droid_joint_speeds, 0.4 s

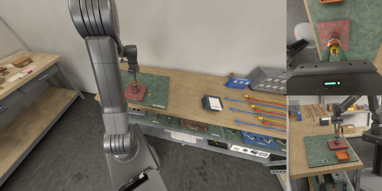R joints 23 33 88 0 59 107, 471 -248 189, 0 0 -100, 76 -65 0, 26. Torso joints 532. Base. Camera -101 -36 708, 56 -29 -77, -46 -89 0

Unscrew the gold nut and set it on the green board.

[-0.01, 0.00, 0.00, -0.01, 0.00, -2.08, 0.88, 0.000, 0.000, 0.000, 0.000]
